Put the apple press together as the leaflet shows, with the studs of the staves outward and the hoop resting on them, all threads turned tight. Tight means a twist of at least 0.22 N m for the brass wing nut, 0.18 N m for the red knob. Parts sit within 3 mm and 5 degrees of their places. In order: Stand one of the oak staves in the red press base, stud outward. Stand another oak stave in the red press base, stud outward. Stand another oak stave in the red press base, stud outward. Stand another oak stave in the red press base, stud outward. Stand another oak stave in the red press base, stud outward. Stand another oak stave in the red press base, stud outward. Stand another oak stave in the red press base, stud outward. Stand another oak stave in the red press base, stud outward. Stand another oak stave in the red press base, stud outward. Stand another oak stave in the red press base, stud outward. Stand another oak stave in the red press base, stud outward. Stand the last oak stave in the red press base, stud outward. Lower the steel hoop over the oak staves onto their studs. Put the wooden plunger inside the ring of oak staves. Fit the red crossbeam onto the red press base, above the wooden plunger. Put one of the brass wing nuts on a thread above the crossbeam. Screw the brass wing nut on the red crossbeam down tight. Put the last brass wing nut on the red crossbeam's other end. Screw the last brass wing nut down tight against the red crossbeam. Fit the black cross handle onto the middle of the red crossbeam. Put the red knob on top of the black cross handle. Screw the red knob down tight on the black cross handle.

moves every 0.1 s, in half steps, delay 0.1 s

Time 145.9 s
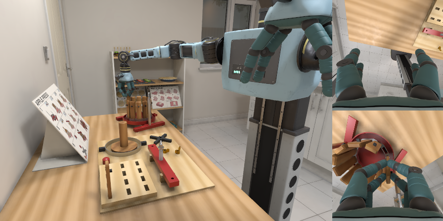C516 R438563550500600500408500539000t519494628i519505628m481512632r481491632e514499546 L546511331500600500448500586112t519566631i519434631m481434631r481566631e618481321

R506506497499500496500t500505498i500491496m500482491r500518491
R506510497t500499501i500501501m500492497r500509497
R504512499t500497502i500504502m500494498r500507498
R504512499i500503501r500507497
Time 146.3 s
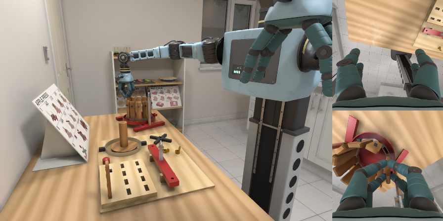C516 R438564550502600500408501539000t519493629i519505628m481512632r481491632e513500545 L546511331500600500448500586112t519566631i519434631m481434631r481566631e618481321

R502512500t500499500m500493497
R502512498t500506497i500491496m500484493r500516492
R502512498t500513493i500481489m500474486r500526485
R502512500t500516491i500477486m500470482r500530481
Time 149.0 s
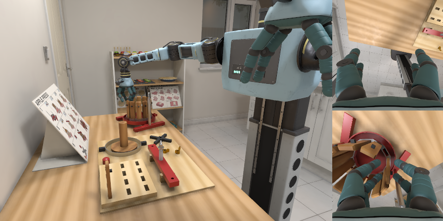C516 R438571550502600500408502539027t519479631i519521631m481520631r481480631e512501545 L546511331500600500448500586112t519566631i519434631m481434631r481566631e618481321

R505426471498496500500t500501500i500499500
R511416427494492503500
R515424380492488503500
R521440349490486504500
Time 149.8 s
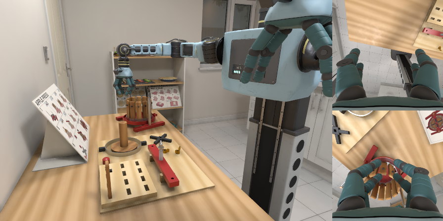C516 R441554518499600493404501529025t519480631i519520631m481520631r481480631e515498546 L546511331500600500448500586112t519566631i519434631m481434631r481566631e618481321

R523488316480476503500
R523490316480476503500
R524492318480476503500
R524494318478476503500
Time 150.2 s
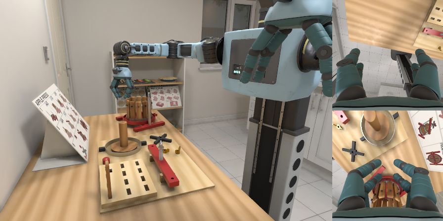C516 R444552489498599484401501517025t519480631i519520631m481520631r481480631e510500543 L546511331500600500448500586112t519566631i519434631m481434631r481566631e618481321

R526498318478476501500e436516441
R525500316478474501500
R523500316478474501500
R523502316478474501500
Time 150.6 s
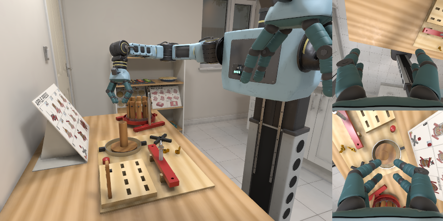C516 R448552461500596473400501503025t519480631i519520631m481520631r481480631e500503534 L546511331500600500448500586112t519566631i519434631m481434631r481566631e618481321

R524504318480476499500
R523506316480476499500
R524508318480476499500e447518381
R523510316480478499500
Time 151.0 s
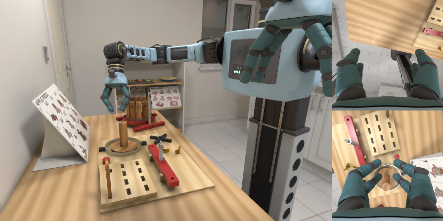C516 R451552432505593464401502490025t519480631i519520631m481520631r481480631e490506519 L546511331500600500448500586112t519566631i519434631m481434631r481566631e618481321

R524512318480478499500
R524514318482478499500
R524518318482480499500
R524522318484482499500
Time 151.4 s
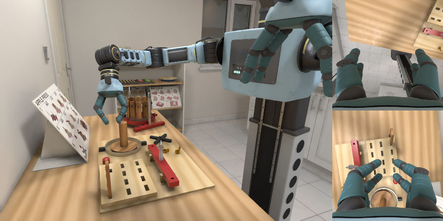C516 R454554404512589456403502477025t519480631i519520631m481520631r481480631e483509499 L546511331500600500448500586112t519566631i519434631m481434631r481566631e618481321

R523530328486484500500
R522542347488486500500
R518546384490490502500
R513534429
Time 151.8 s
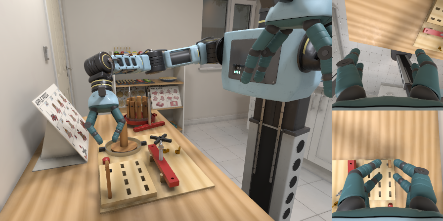C516 R457559377517586452405501468025t519480631i519520631m481520631r481480631e484512474 L546511331500600500448500586112t519566631i519434631m481434631r481566631e618481321

hold
hold
R502502500
hold
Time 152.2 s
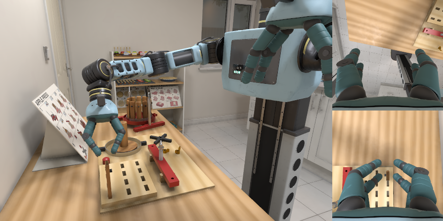C516 R458562371517585450406500467025t519480631i519520631m481520631r481480631e487513465 L546511331500600500448500586112t519566631i519434631m481434631r481566631e618481321

hold
R502524500
R502548500
R502560502
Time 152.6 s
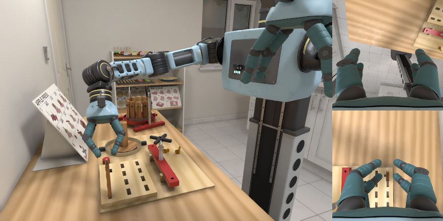C516 R458564370517585450406500467025t519480631i519520631m481520631r481480631e488514464 L546511331500600500448500586112t519566631i519434631m481434631r481566631e618481321

R502554502t500505500i500496500m500495500r500505500
R501536504
Rt500505500i500495500m500495500r500505500
Rt500505500i500496500m500495500r500505500
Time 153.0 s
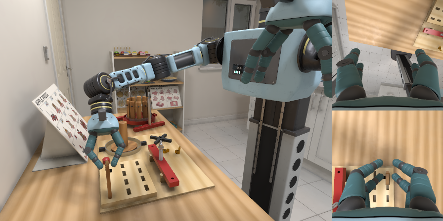C516 R458572370517585450406500467018t519484631i519517631m481517631r481483631e489517463 L546511331500600500448500586112t519566631i519434631m481434631r481566631e618481321

Rt500505500i500496500m500495500r500505500
Rt500505500i500496500m500495500r500505500
Rt500505500i500496500m500495500r500505500
Rt500505500i500496500m500499500r500501500
